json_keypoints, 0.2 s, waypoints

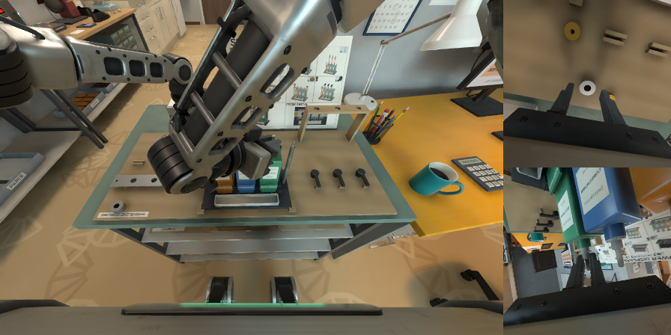R 382 -43 182, 65 -63 -43, 69 72 -1, 11. L 559 186 50, 0 0 -100, -2 100 0, 48. Base. Head 0 52. Camera 115 0 434, 62 0 -79, 0 -100 0
{"right": {"points": [304.6, 32.1, 233.6, 371.5, -54.3, 181.6, 393.3, -31.6, 181.4]}, "left": {"points": [558.6, 186.0, 169.5, 557.9, 220.0, 49.5, 559.6, 151.6, 49.6]}, "base": [0.0, 0.0, 0.000], "head": [0.001, 0.908]}

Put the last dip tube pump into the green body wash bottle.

{"right": {"points": [304.7, 32.0, 226.8, 375.5, -50.2, 174.6, 389.3, -35.8, 174.5]}, "left": {"points": [558.7, 185.9, 169.6, 558.0, 219.9, 49.6, 559.7, 151.5, 49.7]}, "head": [0.004, 0.907]}
